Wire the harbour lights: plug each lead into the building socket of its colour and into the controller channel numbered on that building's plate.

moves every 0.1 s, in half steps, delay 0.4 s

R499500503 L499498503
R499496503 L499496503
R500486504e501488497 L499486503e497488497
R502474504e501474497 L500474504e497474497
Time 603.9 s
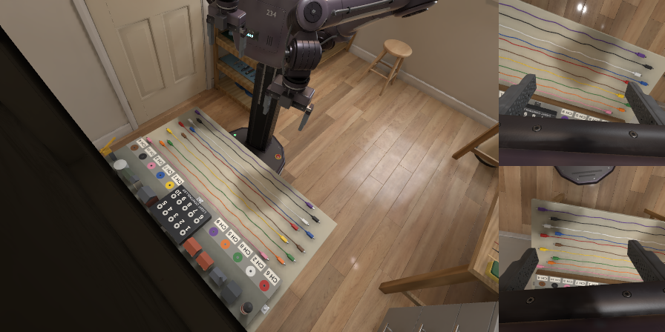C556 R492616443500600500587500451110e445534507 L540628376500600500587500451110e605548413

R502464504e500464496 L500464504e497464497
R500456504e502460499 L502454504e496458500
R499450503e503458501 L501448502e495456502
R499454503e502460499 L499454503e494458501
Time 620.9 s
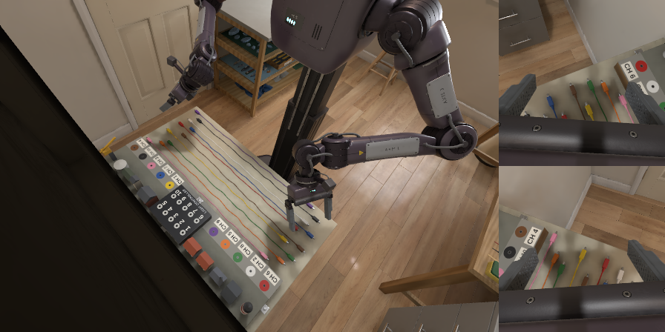C556 R438662426437575520530500595110e472602504 L563662305521575438405500467110e640602344

R463498473499510507460 L447500489494488501460
R465504472499512507460 L448504491494488501460
R465518472499512507460 L449518490494488501464
R465534472499512507471 L449534490494488501500
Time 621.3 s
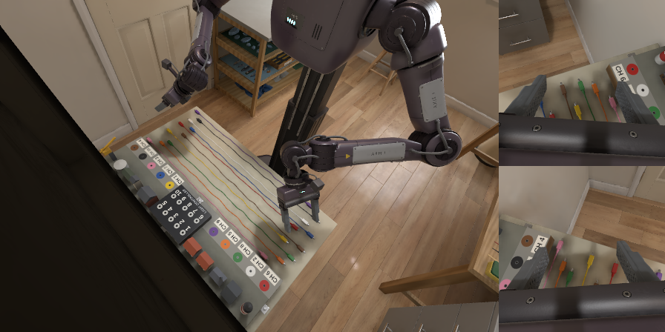C556 R433662422436573524536501593076e471605499 L555662303526573436408499461077e632606342

R465556472498512505500 L449556490494488501500
R465572472498510505500 L449574490494490501500
R469582475499510507500 L456582491494490501500
R476586480499512507500 L464586494495488502500
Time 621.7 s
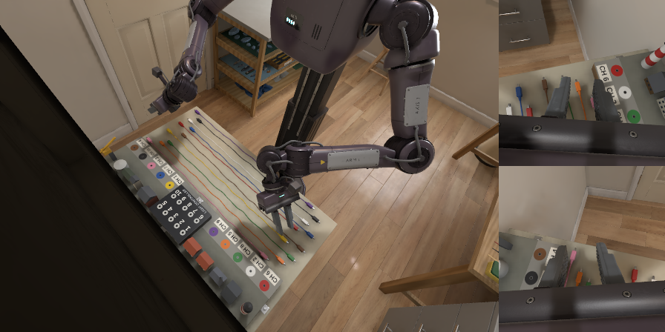C556 R424665415435570530544504590027e468608489 L543665301532570436412497453020e616611338

R488586488498512505500 L479586496495488502500
R498582495498510505500 L493582499494490501500
R500568500498508505500 L501568502496490500500
R503552501500508504500 L503552503496490502500
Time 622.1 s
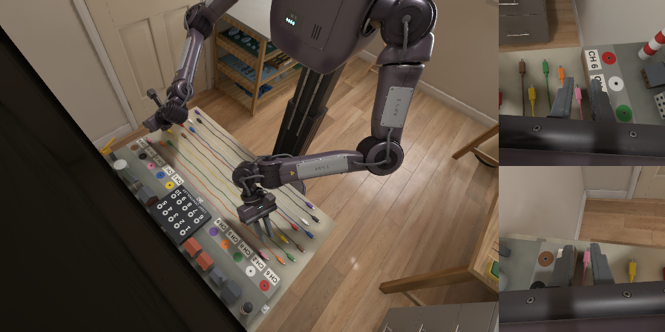C556 R416682409434567535552506585020e466611475 L532682298538566435417494445020e598614338

R503530503500506504500 L503532501
R503514501 L503514501498498501500
L503504501
hold
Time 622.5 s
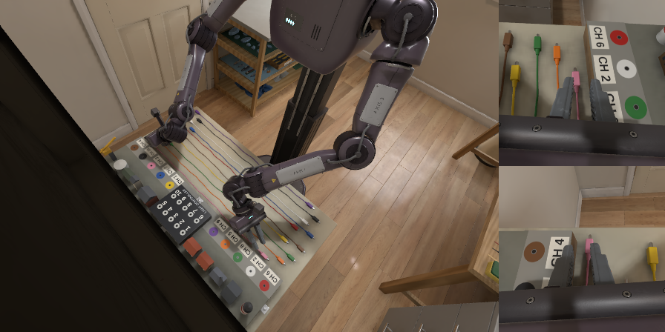C556 R415699408435564540558509581020e470615461 L529699298544564436422492438020e584616343

hold
hold
hold
R503496503 L504498500
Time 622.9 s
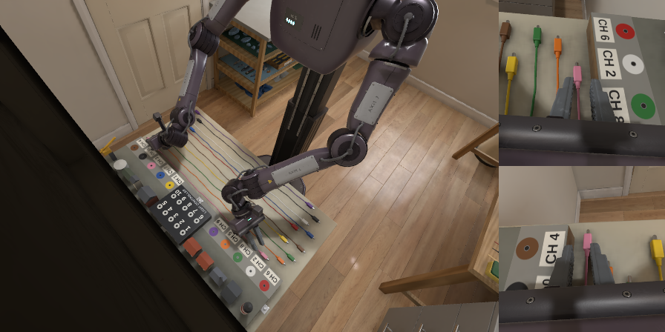C556 R415703407434563541560510579020e472616456 L530703298545563436423491437020e579617346

hold
L504498500
hold
R503498501
hold
R502498504 L503500501
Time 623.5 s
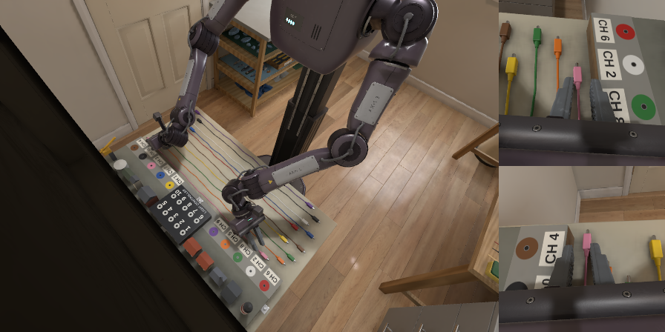C556 R415702408434563541560510580020e472616457 L530702298544563436423491437020e580617345

R498500505 L506502499
R494506511 L513506494502498499500
R490514516 L520512486
R485518520 L521518484502498499500
R483520521 L523522483
R486522517 L518522485
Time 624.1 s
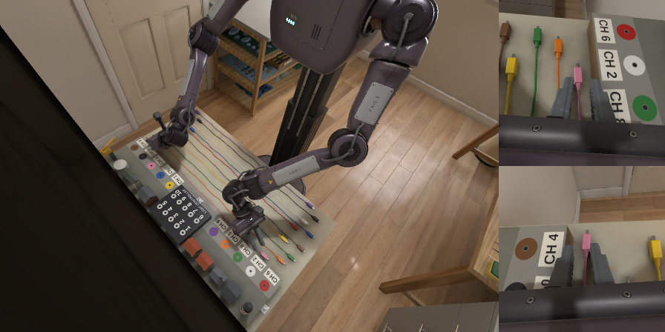C556 R415703408434563541560510580020e472616457 L530703297545563436423491437020e580617345

R492520510 L514520492
R498514505 L507514497
R502508504 L504508500
hold
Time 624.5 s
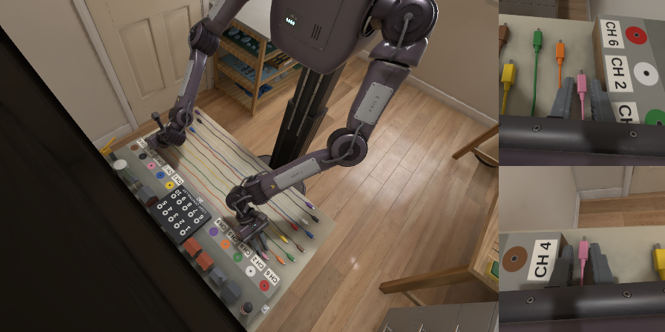C556 R411707412434563541560510579020e472616456 L534707294546563438424492436020e579617346

hold
R501506502499500498481 L504506498500500500480
hold
hold
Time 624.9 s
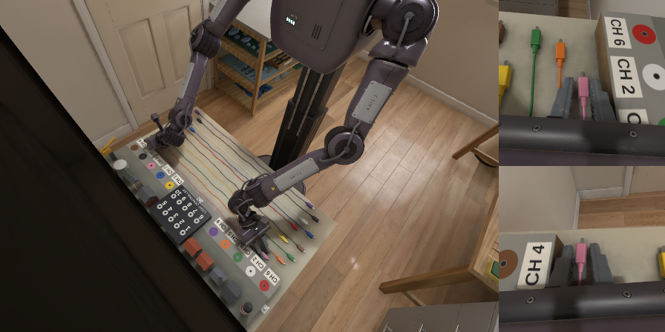C556 R410710413434563541560511579019e474616454 L536710293546563438424492435019e577617347

hold
R497506499498498501500 L498506496
hold
hold
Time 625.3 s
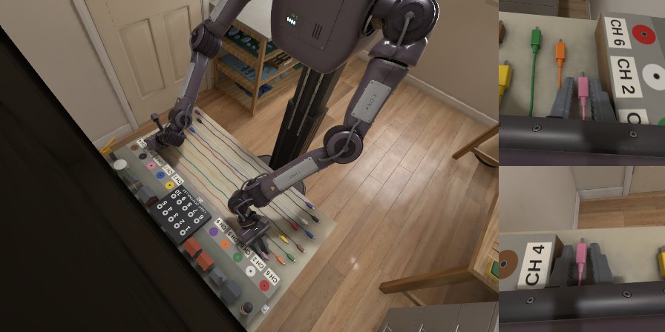C556 R410710413434563541560510579020e474616453 L536710293547563438424492435019e577617347

hold
R499500498 L498500496
R500492496 L496492500502502504500
R504468494492498501500 L488468512501500508500
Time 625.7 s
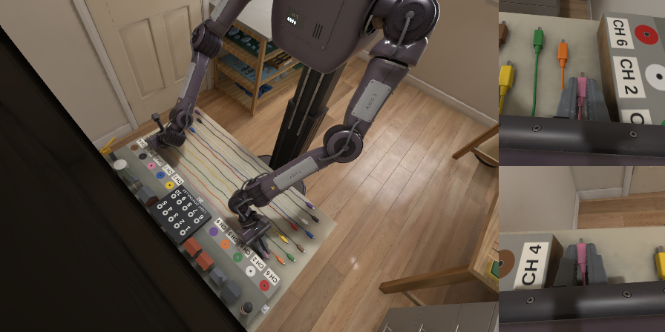C556 R411710414434563542560510579011e474616453 L537710293547563438424493435011e576617348

R514440492486498504500 L481442526502500514500
R521420488475496509500 L467422539503500527500
R525410482464496512500 L453412547502500539500
R524406471452494511500 L434404548501500550500
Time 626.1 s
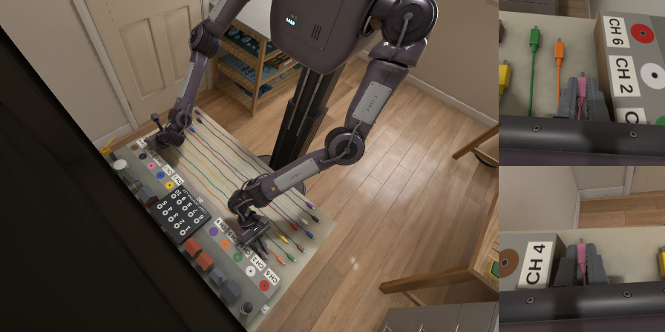C556 R410709412434564540559511580011e473616455 L535709293545564438424492436011e578617347

R524404461443494510500 L415404545500498559500
R519408454438496508500 L401410538498494563500
R517420451437496502500e501480555 L397420534494490564500
R516442447438498495500e520500548 L391442530494486564500e467492491
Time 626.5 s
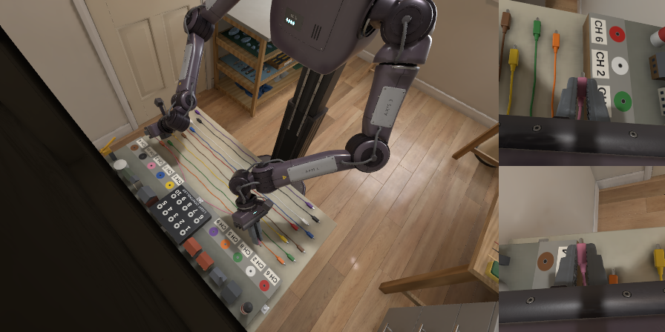C556 R415691409429566523555533577011e467611472 L526691302528574439428475436011e593617342

R516464449440500488500 L392466529495484562500e451496498
R515482450441504481500 L392484529497480561500
R515494450445506470500 L392494529501478561500
R516502447450508463500 L392500529508474558500
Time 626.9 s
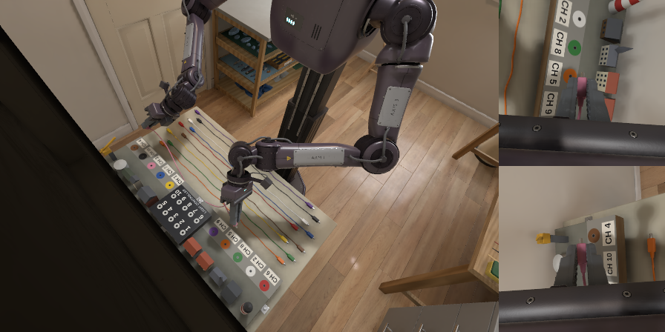C556 R419673399427567489552565555011e463604487 L504673310494578438452443433011e597615340

R516504449456510456500e540538486 L396504527516472554500
R513512455463512451500 L404508521528472551500
R509522461468514449500 L417516511536474545500
R506536469472516447500 L439528501544478539500
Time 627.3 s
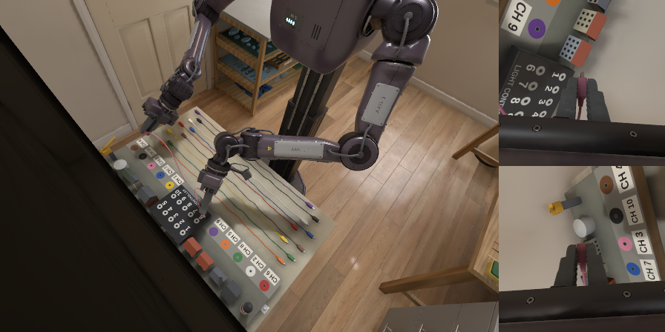C556 R422669387438569462567571522011e471608494 L479670316471570434493430429011e585615341

R501546478476516447500 L460536494551482534500
R501550487480516450500 L481540493551486530500
R504550494484516455500 L495538498548490524500
R504544498489512466500 L504534500536496517500
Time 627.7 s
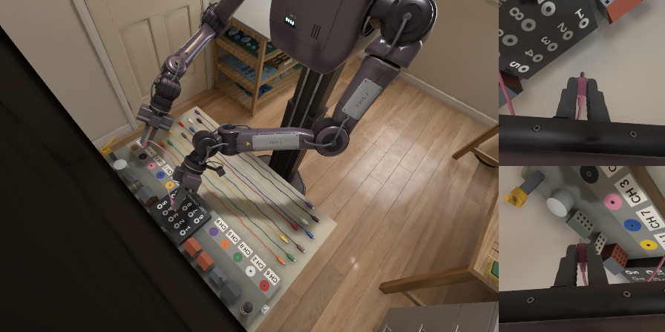C556 R423674377461575447590544496011e480617489 L458672319458570442533452419011e570619355

R504536500493506479500 L505528502523498512500
R503526501 L503518503
R501512502499502498500 L503508501503500501500
R503504501 L504502500
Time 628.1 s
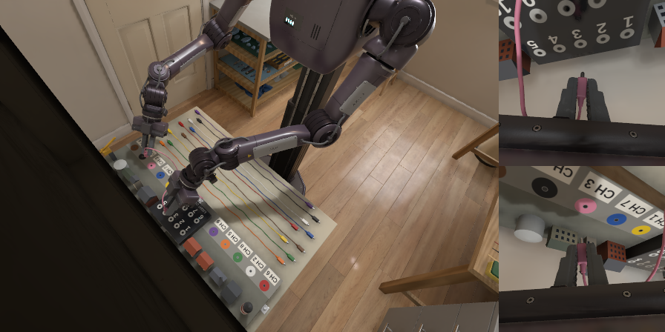C556 R423685375482577439598507481011e483622478 L453680318448577464547492412011e567622365

hold
hold
hold
hold
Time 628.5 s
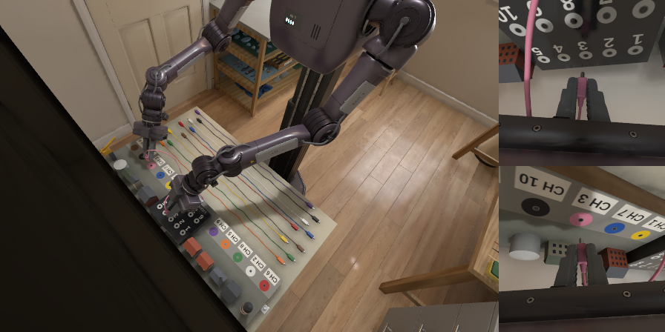C556 R423690375486577437598500478011e482622475 L453684318445578470548499412011e567622367

R503500501 L504500498
R503504501 L504504498
R504512500 L506512499
R505518498 L506520499
R504522498 L506522499
R503520501 L504520500
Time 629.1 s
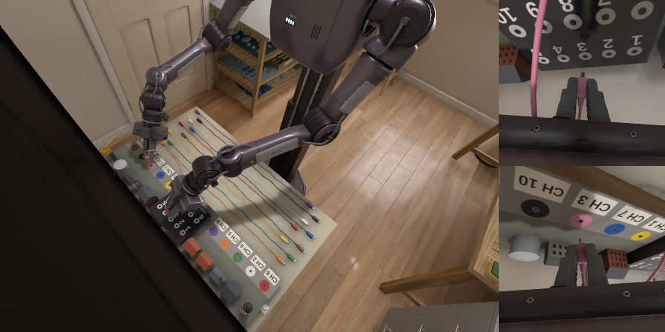C556 R423691375486577438598500478011e482622475 L454684318445578470548499412011e567622367

R503514501 L503514501
R503508501 L503510501
R503508503 L503508501
R503510503503500501500 L505512502502500499500
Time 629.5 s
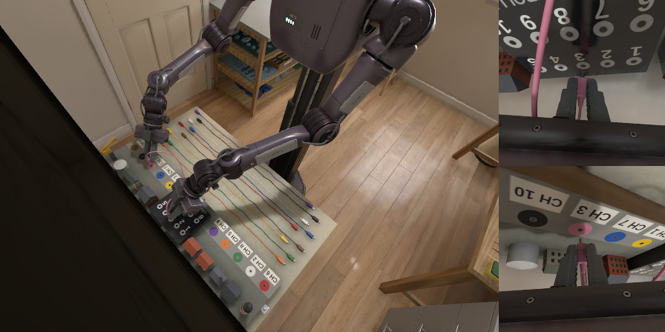C556 R423695374486577438598500478011e483622473 L454688318445578470548499412011e566622367

R504518505504500500500 L509522505503500497500
R504530509506500499500 L513532505504500494500
R506538513510500498500 L517540508507500490500
R506544517512500497500 L519548509508500488500
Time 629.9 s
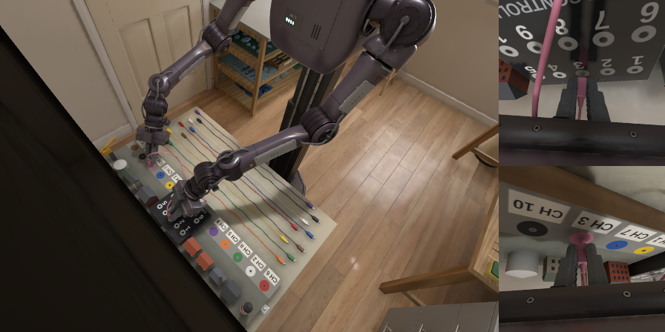C556 R423698375486577437598500478011e483623472 L454691318445577469548499412011e565621367

R506544519513500494500 L522546510507500486500
R507546521 L523552512507500486500
R507548521514500496500 L525552511
hold
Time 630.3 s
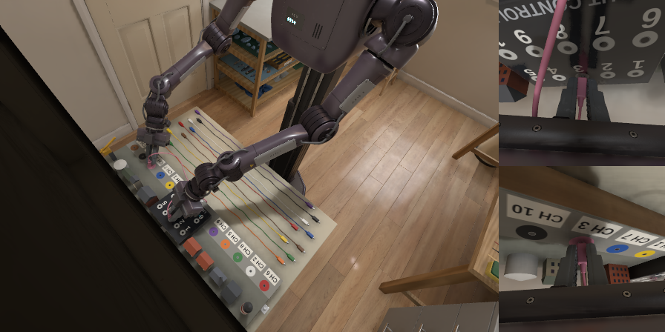C556 R423699374485577438598501479011e482622471 L454693318444577470548500412011e563620366

hold
R506542519 L522546510507500486500
R507534516512502497500 L519540509506500489500
R505522511507502497500 L514526507503500492500
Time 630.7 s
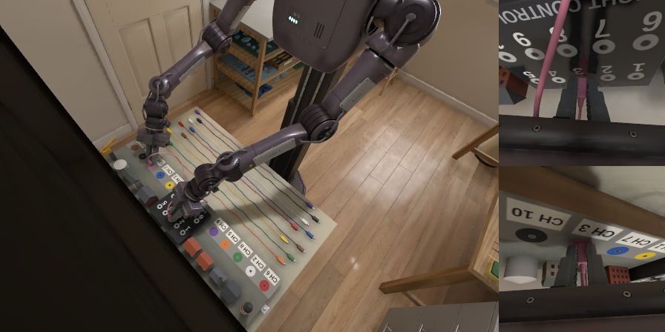C556 R423700374486577438598501479011e481622469 L454693317444577470548500412011e562619366

R502508505504500498500 L509512505502500495500
R503500503502500499500 L506504504501500497500
R503494501500500500500 L503498503
hold
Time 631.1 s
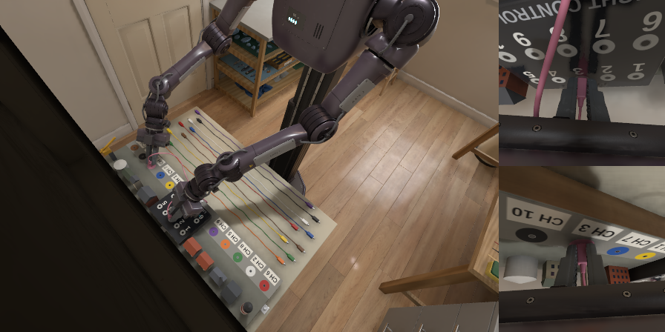C556 R423700374486577438598501479011e481622470 L454693317444577470548500412011e563620366

R503492501 L503498503500500500500
hold
hold
R503492501498500501510 L505498502500500500510
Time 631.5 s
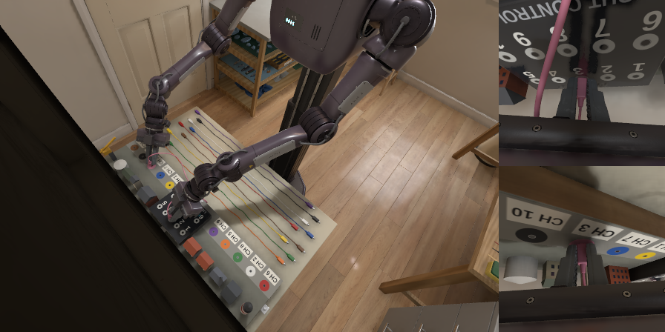C556 R423700374486577438598500479011e482623471 L454693317445578470548500412011e564621367

R503492501498500501508 L505498502500500500508
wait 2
R503494501
hold
R503500503 L504498500
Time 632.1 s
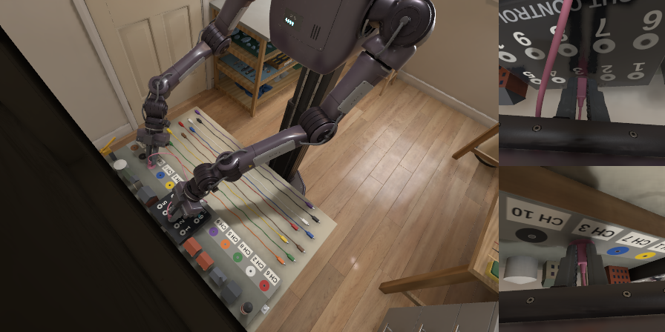C556 R423700374486577438598500479011e482623471 L454693317445578469548500413011e565621367

R504496505 L504494500
R505486511 L511486504
R507474516 L519474509
R508458523501500502500 L525462511498500501500
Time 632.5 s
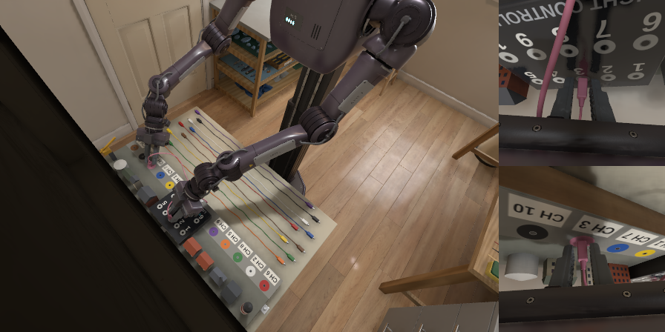C556 R423699375486577437598500479019e482622472 L454693318445578469548500412019e565621367

R511442524502498504500 L526452510495500498500
R506434524506494513500 L534448502489500490500
R505436522512490526500 L547452492478500479500
R505440522517486538500 L567456483469502470500
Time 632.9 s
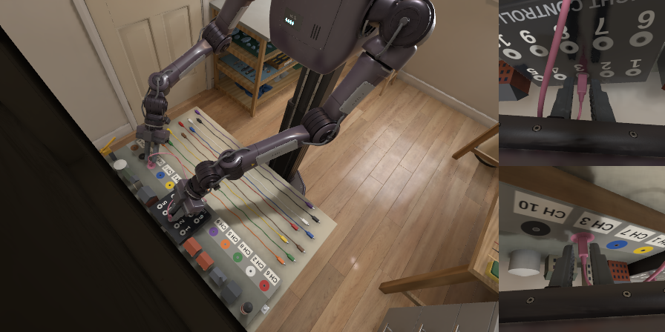C556 R423696376486577438598500479019e483622475 L456690319445578470548500412019e568623368

R509444525523482547500 L591460472463504462500
R511452530529482549500 L610468466463508453500
R512464532533484549500 L620478464467510447500
R510478531537486547500 L622486460475514445500
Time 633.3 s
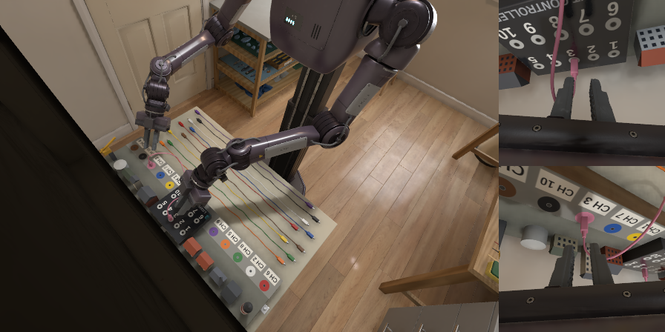C556 R424682382480578441598512483019e484621485 L463679319452579462548487413019e576626367

R508490532542488545500 L622492458485516443500
R509500533549490540500 L622500458493518440500
R509508533552492533500 L622508460499520439500
R509522533554494526500 L622522460506522440500
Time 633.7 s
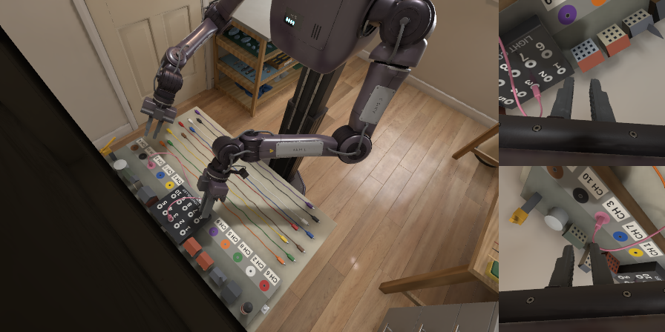C556 R426672388459578454588548502019e481615496 L486672313476578443532451419019e588621350

R511540534557496518500 L621538461511522442500
R511554534562496511500 L616554465515520441500
R511562528563498504500 L602562469516522442500
R507568521562500496500 L579568475515522445500
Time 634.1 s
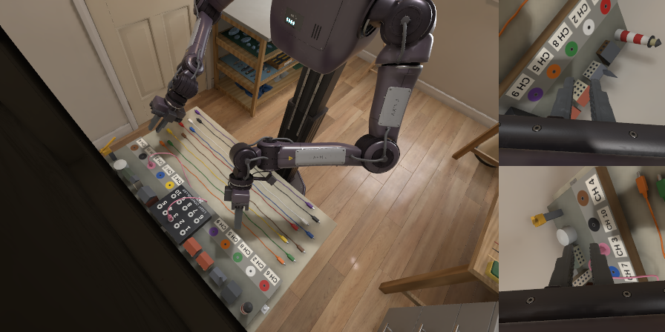C556 R428672395438575477569566531019e471607495 L512672305503579439494439421019e600616341

R506570513561500490500 L550568484513524446500
R506566508558502487500 L525564493512524449500
R504558505549502487500 L510558498508522455500
R502546504536502488500 L503544501505518467500
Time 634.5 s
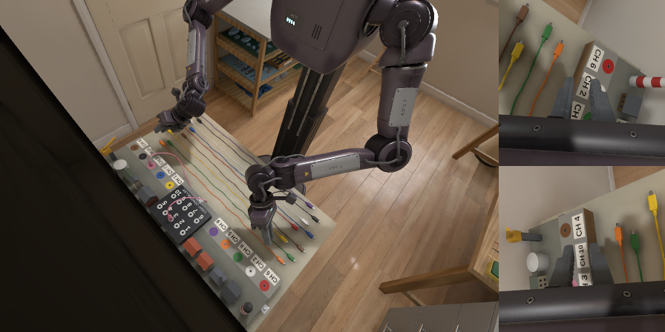C556 R429683403431572510561551560019e465608480 L537683297528578445457459420019e608617343

R503530503522500490500 L501528502504512479500
R503514503509500496500 L502514504502506490500
hold
hold
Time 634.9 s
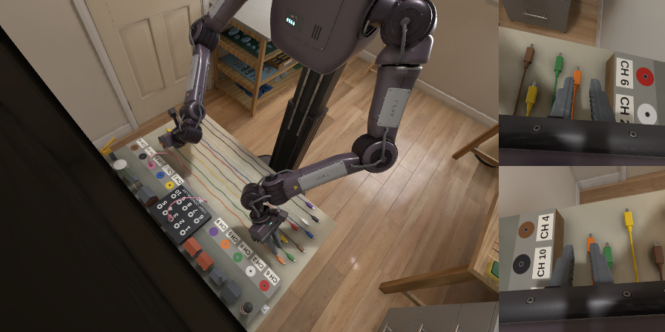C556 R430698404437566541565515575019e473617460 L544698294548568444432488427019e596617343

hold
hold
hold
hold
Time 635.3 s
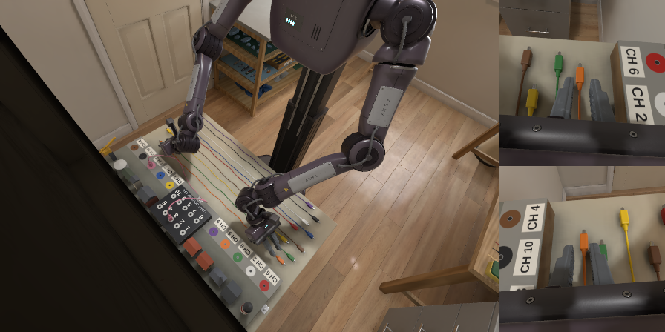C556 R430702404440564548565504576019e476618453 L544702294551564443427497432019e590618343

L499498503
hold
hold
hold
